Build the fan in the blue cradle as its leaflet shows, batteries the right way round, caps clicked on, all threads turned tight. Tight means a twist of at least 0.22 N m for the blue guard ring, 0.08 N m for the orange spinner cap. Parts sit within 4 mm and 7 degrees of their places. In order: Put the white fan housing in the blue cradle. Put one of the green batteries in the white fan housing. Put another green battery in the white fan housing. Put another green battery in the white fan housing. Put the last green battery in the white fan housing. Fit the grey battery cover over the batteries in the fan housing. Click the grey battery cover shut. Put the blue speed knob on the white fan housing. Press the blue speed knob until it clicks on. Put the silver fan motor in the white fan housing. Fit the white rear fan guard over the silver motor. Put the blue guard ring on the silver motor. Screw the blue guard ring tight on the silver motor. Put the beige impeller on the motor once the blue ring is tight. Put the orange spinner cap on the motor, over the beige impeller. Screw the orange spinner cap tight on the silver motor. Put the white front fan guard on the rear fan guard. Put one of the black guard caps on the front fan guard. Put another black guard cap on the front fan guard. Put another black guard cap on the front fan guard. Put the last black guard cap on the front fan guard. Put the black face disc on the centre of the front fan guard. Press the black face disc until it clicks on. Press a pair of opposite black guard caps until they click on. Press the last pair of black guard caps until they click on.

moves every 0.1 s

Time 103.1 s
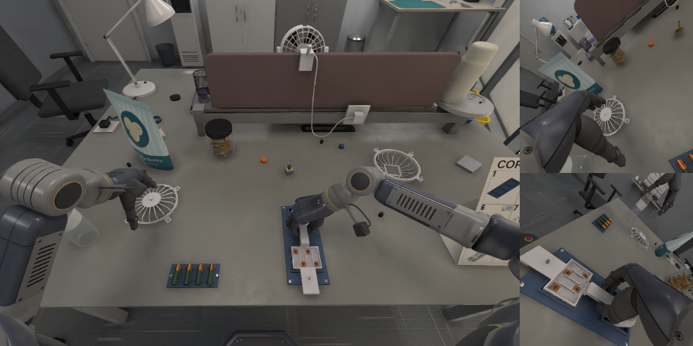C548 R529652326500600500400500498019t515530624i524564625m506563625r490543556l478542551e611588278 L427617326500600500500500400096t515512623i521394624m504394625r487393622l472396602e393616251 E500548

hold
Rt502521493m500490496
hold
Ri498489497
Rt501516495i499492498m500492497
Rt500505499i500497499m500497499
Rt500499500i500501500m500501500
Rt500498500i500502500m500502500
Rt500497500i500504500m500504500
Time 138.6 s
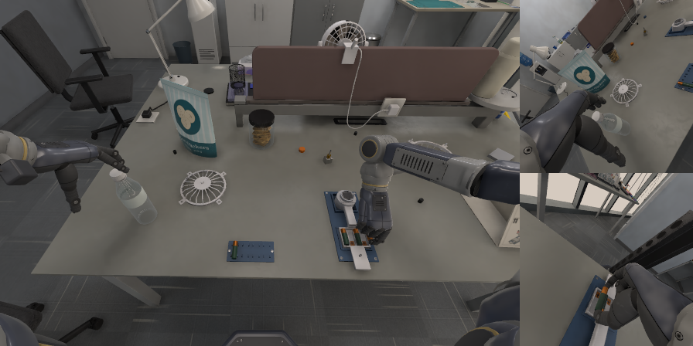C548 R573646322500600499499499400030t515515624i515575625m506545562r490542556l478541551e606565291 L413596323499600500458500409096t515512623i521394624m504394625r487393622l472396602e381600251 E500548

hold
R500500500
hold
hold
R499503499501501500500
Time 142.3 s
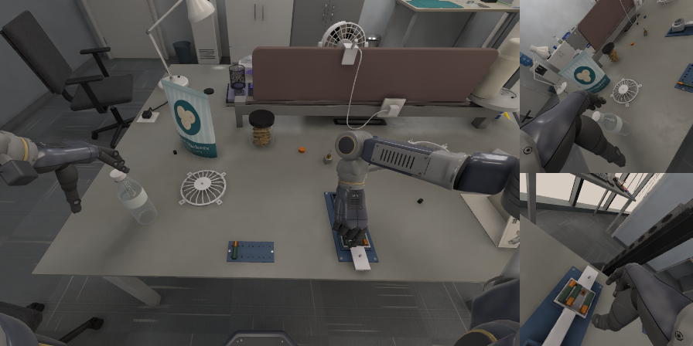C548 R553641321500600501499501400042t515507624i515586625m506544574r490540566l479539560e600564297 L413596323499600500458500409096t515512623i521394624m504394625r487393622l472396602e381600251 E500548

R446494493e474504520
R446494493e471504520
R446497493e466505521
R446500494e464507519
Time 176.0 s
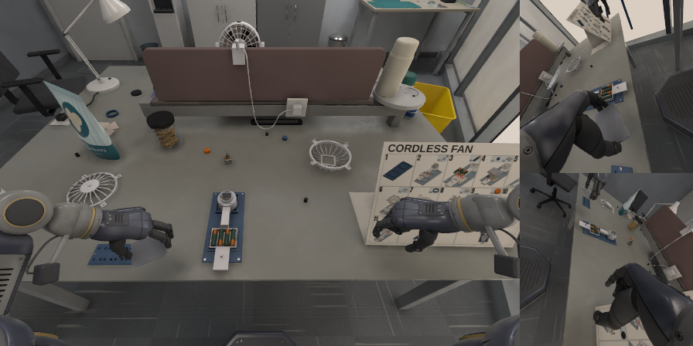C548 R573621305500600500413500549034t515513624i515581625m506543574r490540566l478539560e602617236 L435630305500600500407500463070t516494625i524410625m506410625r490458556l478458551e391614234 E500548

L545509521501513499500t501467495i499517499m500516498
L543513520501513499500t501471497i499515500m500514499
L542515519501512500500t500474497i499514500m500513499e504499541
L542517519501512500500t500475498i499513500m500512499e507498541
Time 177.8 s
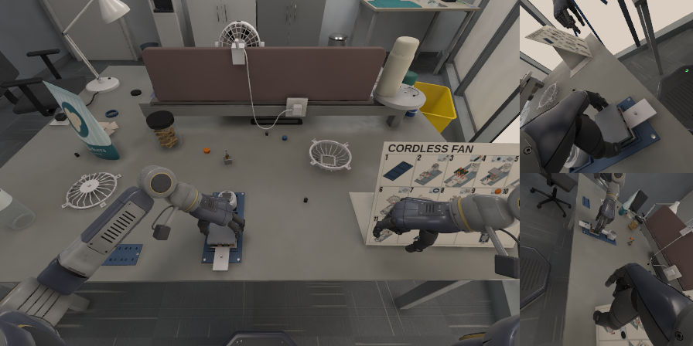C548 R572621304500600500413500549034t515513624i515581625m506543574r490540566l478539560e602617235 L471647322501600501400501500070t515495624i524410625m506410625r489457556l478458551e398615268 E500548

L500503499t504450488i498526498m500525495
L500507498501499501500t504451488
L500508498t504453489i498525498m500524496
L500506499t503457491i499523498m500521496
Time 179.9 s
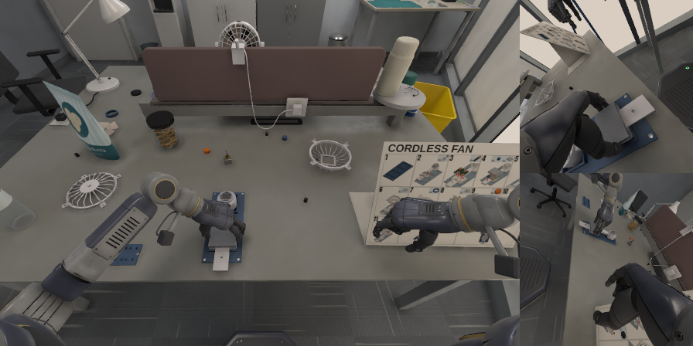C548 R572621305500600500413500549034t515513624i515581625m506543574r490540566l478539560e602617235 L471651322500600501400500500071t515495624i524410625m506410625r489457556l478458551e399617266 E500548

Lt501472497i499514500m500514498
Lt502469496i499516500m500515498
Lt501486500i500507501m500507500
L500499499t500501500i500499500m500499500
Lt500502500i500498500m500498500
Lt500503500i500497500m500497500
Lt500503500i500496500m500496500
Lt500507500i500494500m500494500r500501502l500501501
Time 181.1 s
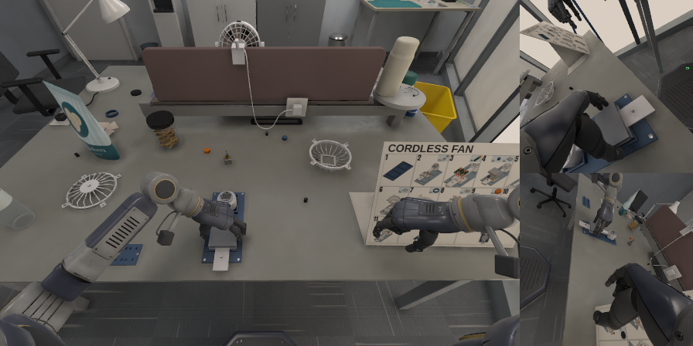C548 R572621305500600500413500549034t515513624i515581625m506543574r490540566l478539560e602617235 L471651322500600501400500500085t515504624i524404626m506403625r490458561l478460555e399616266 E500548

L500492500t500499500l501500504
L500490499l501500502
L500492499r500500501l500500501
hold
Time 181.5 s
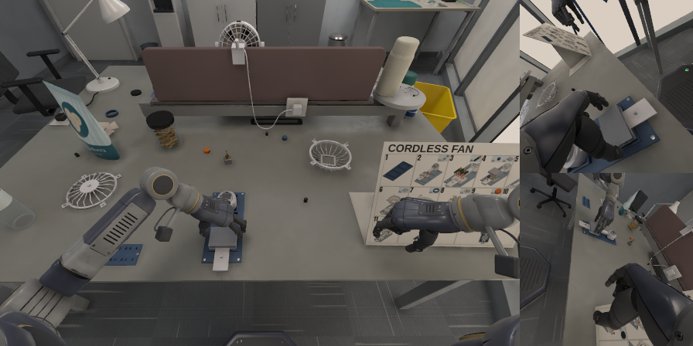C548 R572621304500600500413500549034t515513624i515581625m506543574r490540566l478539560e602617235 L471648322500600501400500500084t515502624i524404626m506404625r490460565l479461559e398615268 E500548

hold
L499498499t500497500i499501500m500502500
Lt500488500i499509500m500510500
L500498499t500487500i500511500m500512500
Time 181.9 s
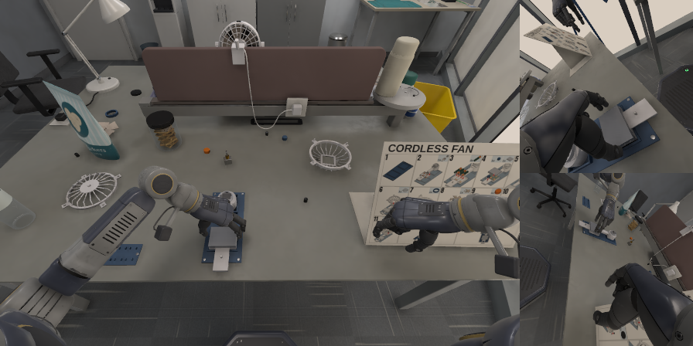C548 R572621304500600500413500549034t515513624i515581625m506543574r490540566l478539560e602617235 L471647322500600500400500500077t515499624i524406626m506407625r490460566l478461559e398615268 E500548

Lt500487500i500511500m500512500
Lt500495500i500509500m500505500
Lt499496500i500504500m500505500
L499501499t499501500i500500499m500501500
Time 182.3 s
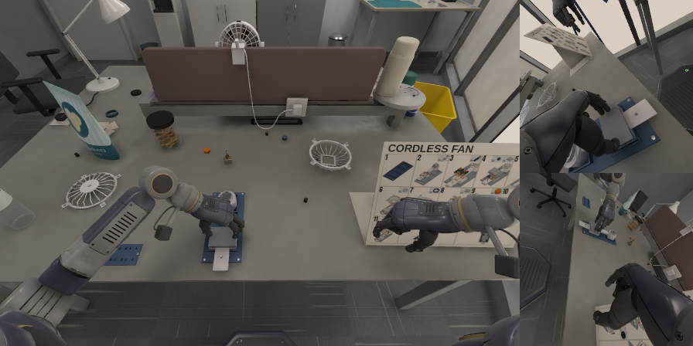C548 R572621304500600500413500549034t515513624i515581625m506543574r490540566l478539560e602617235 L471647322500600500400500499055t516488624i524418626m506417625r490460566l478461559e398615268 E500548

L499503499t500490499i500504499m500506499r500500499l501500499e498498501
L500504499t500499500i500502500m500502500r500500501l501500500e499498501
L500504499t501489499i500506500m500506499r500500499l501500499
L500504499t500503501i500500501m500499501r500500501l500500501
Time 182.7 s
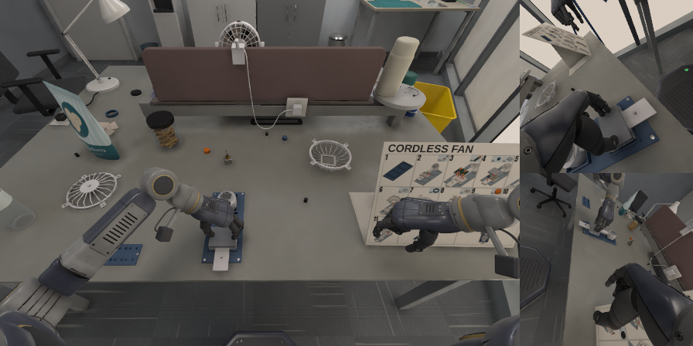C548 R572621304500600500413500549034t515513624i515581625m506543574r490540566l478539560e602617235 L471649322500600500400500500046t515482624i524422625m506422625r490460566l479461559e398615267 E500548

L499504500i500499500m500499500
L499506500t500505500
L499508500t500506500i500498500m500498500
L499510500t500507500
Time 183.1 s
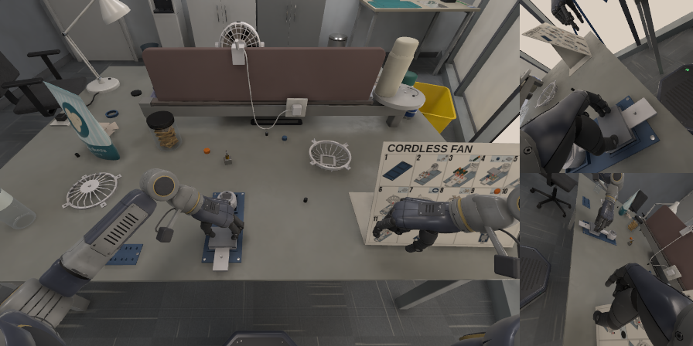C548 R572621305500600500413500549034t515513624i515581625m506543574r490540566l478539560e602617235 L471649322500600501400500499045t515482624i524423625m506422625r490460566l479461560e398615268 E500548

L499511500i500497501m500498501
Lt499507501i500496501m500497501
Lt499507501
Lt500508501i500494501
Lm500497501
Lt499509501i500493500
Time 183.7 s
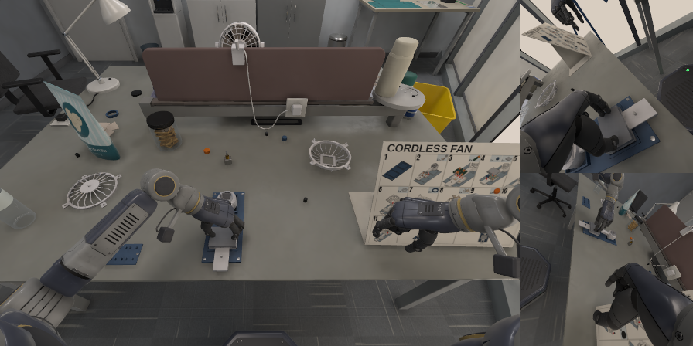C548 R572621305500600500413500549034t515513624i515581625m506543574r490540566l478539560e602617236 L472649323501600501400501499046t515483624i524424625m506421625r490460566l479461560e398615268 E500548

L497507500m500497501
L497504500t499510501i500492500
L498499500m500497501
L498494499500500500500t499510501i500501500
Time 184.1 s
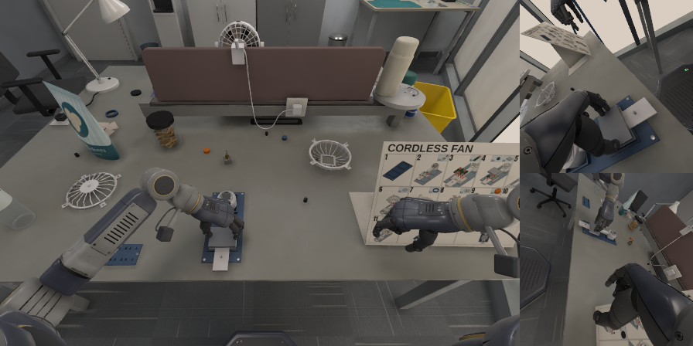C548 R572621305500600500413500549034t515513624i515581625m506543574r490540566l478539560e602617235 L471648322500600500400500499059t514491625i524416625m506419626r490460566l479461560e398615268 E500548

L499488499t500501500i500501500m500499500
L500484499t501481498i500508500m500509498r500500498l500500498
L500487499t503463493i499515499m500517496r500500497l501500497
L500492499t505453484i498522496m499522492
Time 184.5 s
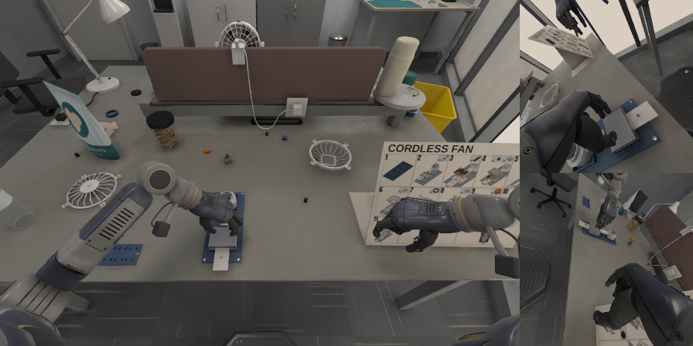C548 R572621304500600500413500549034t515513624i515581625m506543574r490540566l478539560e602617235 L471643322500600500400500500024t516468622i523427625m506431623r490460564l479461558e397613269 E500548

Lt500510501i500497500m500494501r500500502l500500501
Lr500500502l500500502
Lr500500502
hold
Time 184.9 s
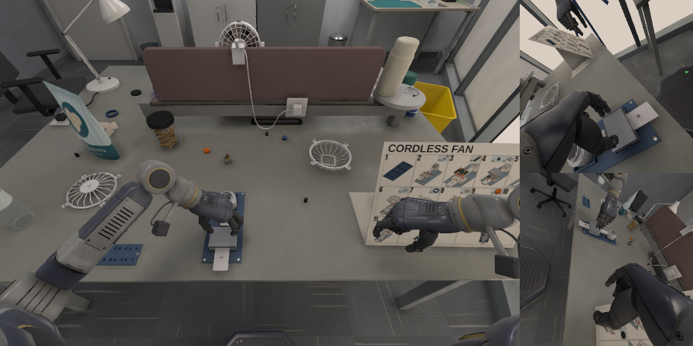C548 R572621304500600500413500549034t515513624i515581625m506543574r490540566l478539560e602617235 L471643322500600500400500500047t515484624i523421625m506422625r490460566l479461559e397613270 E500548

hold
hold
hold
Rt500497501i501504501m500500505
Rt500490501i503512501m499505523
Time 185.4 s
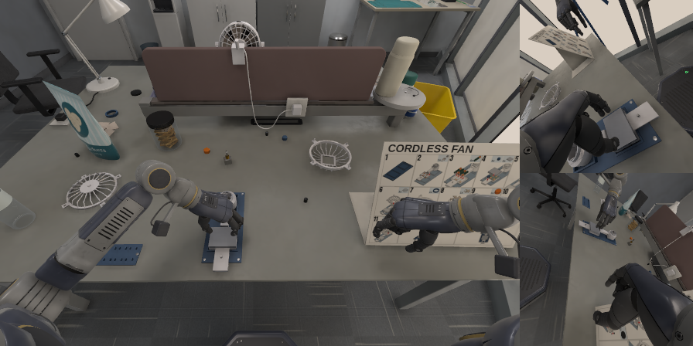C548 R572621304500600500413500549035t515512625i515582626m506543575r490540566l478539560e602617235 L471643322500600500400500500050t515486624i523421625m506421625r490460566l479461559e397613270 E500548

Rt500481500i505516501m499528544
Rt500479498i506520498m500552544
Ri506513497m501556527
Rt500492498i504507498m502539508
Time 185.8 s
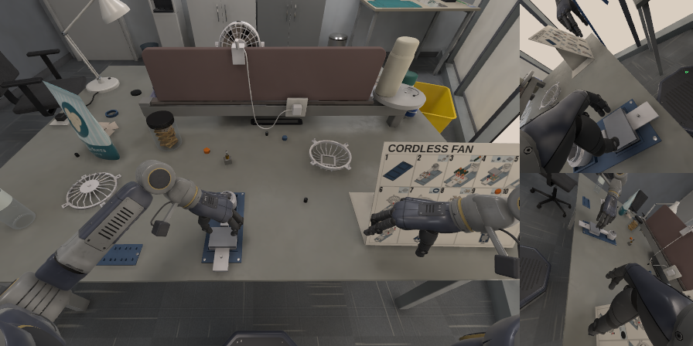C548 R572621304500600500413500549090t515491624i522603625m505589625r490540566l478539560e602617235 L471643322500600500400500500050t515486624i523421625m506421625r490460566l479461559e397613270 E500548

Rt500497499m501518500
hold
hold
R497485515501510501500t500512501i500489501m500492500 L481487499500490500500
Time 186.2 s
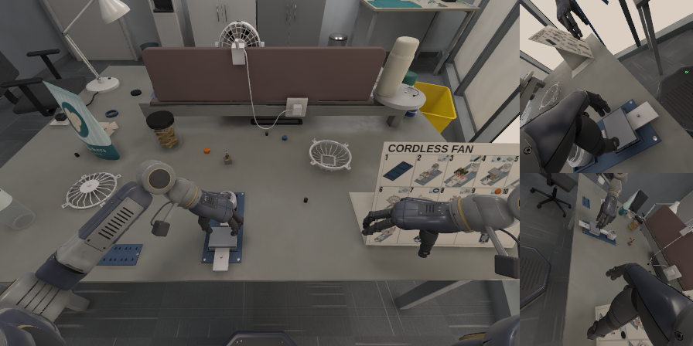C548 R572621304500600500413500549096t515488623i524606624m506606625r490540566l478539560e602617235 L471643322500600500400500500050t515486624i523421625m506421625r490460566l479461559e397613270 E500548

R495470532501520501500t500517501i500485501m500488500 L463474500500480500500e483496476
R494463538502524501500t500516501i500486501m500488500 L456470500500477500500e482494473
R494464538502525502500t500513500i500489500m500488500 L457472500500477500500e485494475
R495465538502525502500t500514500i500488500m500488500 L456473500500476500500
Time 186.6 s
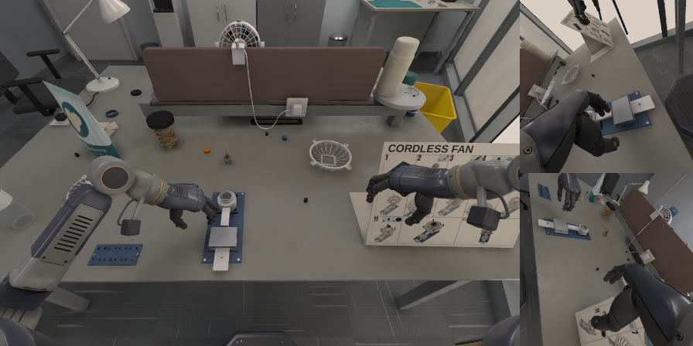C548 R570607320498600502434497575070t515506624i524589626m506593625r490540566l478539560e610608248 L454631322500600501405500468050t515486624i523421625m506421625r490460566l479461559e391611258 E500548

R495467538502525502500t500514500i500489500m500488500 L455475500500476500500
R494474541503526503500t500505500i500489500m500488500 L454478500499475500500
R493482545503529503500t500503500i500495500m500490500e502478534 L453481500499475500500
R493490547502531503500t500502500i500496500m500495500e497481536 L451484500500474501500
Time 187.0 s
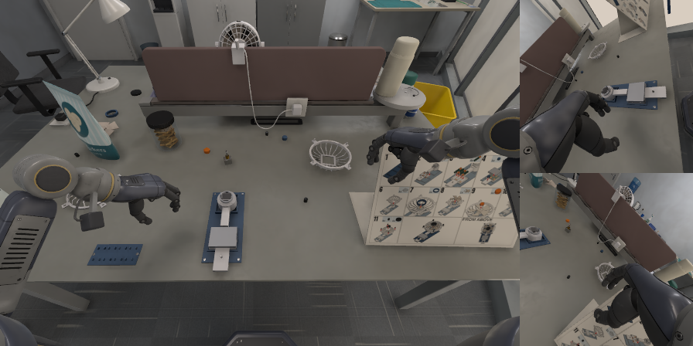C548 R568596339496600506469493595045t515516624i524576626m506578625r490540566l478539560e613597264 L434621323501600500424501435050t515486624i523421625m506421625r490460566l479461559e387610247 E500548

R493498549502532504500m500497500e491485537 L452487500500474501500
R493507549502532504500i500497500m500498500e486490537 L458491500500477500500
R494513548501531504500t501511498i499493499m500493498r500500498l501500498e482494536 L465493500500481500500
R494520546501530505500t500501500i500500499m500499500r500500501l501500500e477498534 L475495500500487500500
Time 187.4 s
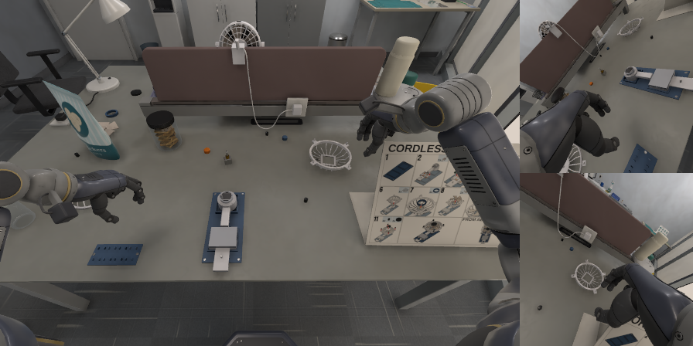C548 R565597361493599510516491598037t515520624i524572625m506573625r490540565l478539559e608592280 L416617323500600500451501413050t515486624i523421625m506421625r490460566l479461559e386609240 E500548

R495525545500529505500i500502500m500501500r500500501e475501531 L485496499500492501500
R495529544500528504500l500500501e471501531 L493498499500496501500
R495529543500528504500e468500531
R495528542500528505500t500499500e465497531
